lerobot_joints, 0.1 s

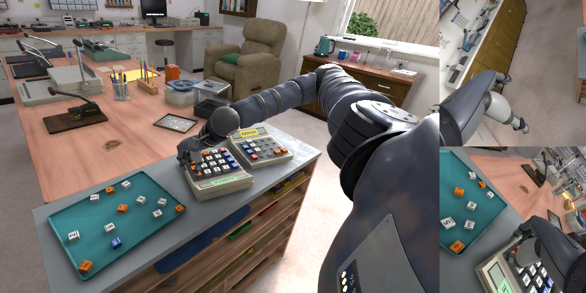R joints 99 93 -117 129 42 -62 74, 426 -417 76, 0 0 -100, 92 -40 0, 14, tips 15 26 124, 16 67 125, 6 43 74, -10 40 66, -22 39 59. L joints 88 51 -61 120 68 -99 61, 503 197 294, 0 0 -100, -100 0 0, 96, tips 15 12 123, 21 -106 124, 4 -106 125, -13 -107 122, -28 -104 102. Torso joints 616. Base. Camera 255 123 534, 13 -83 -55, -98 -19 6
{"right_j1.pos": 99.1, "right_j2.pos": 92.8, "right_j3.pos": -117.1, "right_j4.pos": 128.6, "right_j5.pos": 41.6, "right_j6.pos": -61.7, "right_j7.pos": 74.3, "right_grip.pos": 15, "right_thumb_x.pos": 15.2, "right_thumb_y.pos": 26.2, "right_thumb_z.pos": 124.3, "right_index_x.pos": 15.6, "right_index_y.pos": 67.2, "right_index_z.pos": 125.4, "right_middle_x.pos": 5.9, "right_middle_y.pos": 43.1, "right_middle_z.pos": 74.2, "right_ring_x.pos": -9.9, "right_ring_y.pos": 40.1, "right_ring_z.pos": 65.8, "right_little_x.pos": -21.5, "right_little_y.pos": 39.4, "right_little_z.pos": 59.4, "left_j1.pos": 88.0, "left_j2.pos": 51.4, "left_j3.pos": -61.1, "left_j4.pos": 120.1, "left_j5.pos": 68.1, "left_j6.pos": -98.5, "left_j7.pos": 60.9, "left_grip.pos": 100, "left_thumb_x.pos": 15.1, "left_thumb_y.pos": 12.0, "left_thumb_z.pos": 123.1, "left_index_x.pos": 21.1, "left_index_y.pos": -105.7, "left_index_z.pos": 124.2, "left_middle_x.pos": 4.0, "left_middle_y.pos": -106.2, "left_middle_z.pos": 125.3, "left_ring_x.pos": -12.5, "left_ring_y.pos": -106.9, "left_ring_z.pos": 121.5, "left_little_x.pos": -28.1, "left_little_y.pos": -104.4, "left_little_z.pos": 102.2, "t1.pos": 616.3, "forward.pos": 0.0, "left.pos": 0.0, "turn_left.pos": 0.0}

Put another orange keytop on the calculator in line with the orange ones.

{"right_j1.pos": 97.4, "right_j2.pos": 78.6, "right_j3.pos": -116.3, "right_j4.pos": 127.3, "right_j5.pos": 40.7, "right_j6.pos": -73.3, "right_j7.pos": 94.4, "right_grip.pos": 15, "right_thumb_x.pos": 15.4, "right_thumb_y.pos": 26.2, "right_thumb_z.pos": 124.4, "right_index_x.pos": 15.4, "right_index_y.pos": 67.5, "right_index_z.pos": 125.4, "right_middle_x.pos": 5.8, "right_middle_y.pos": 43.1, "right_middle_z.pos": 74.3, "right_ring_x.pos": -10.0, "right_ring_y.pos": 40.2, "right_ring_z.pos": 65.8, "right_little_x.pos": -21.4, "right_little_y.pos": 39.5, "right_little_z.pos": 59.4, "left_j1.pos": 87.9, "left_j2.pos": 51.5, "left_j3.pos": -61.1, "left_j4.pos": 120.1, "left_j5.pos": 68.2, "left_j6.pos": -98.5, "left_j7.pos": 60.9, "left_grip.pos": 100, "left_thumb_x.pos": 15.1, "left_thumb_y.pos": 12.0, "left_thumb_z.pos": 123.1, "left_index_x.pos": 21.1, "left_index_y.pos": -105.7, "left_index_z.pos": 124.2, "left_middle_x.pos": 4.0, "left_middle_y.pos": -106.2, "left_middle_z.pos": 125.3, "left_ring_x.pos": -12.5, "left_ring_y.pos": -106.9, "left_ring_z.pos": 121.5, "left_little_x.pos": -28.1, "left_little_y.pos": -104.4, "left_little_z.pos": 102.2, "t1.pos": 616.2, "forward.pos": 0.1, "left.pos": 0.0, "turn_left.pos": 0.0}
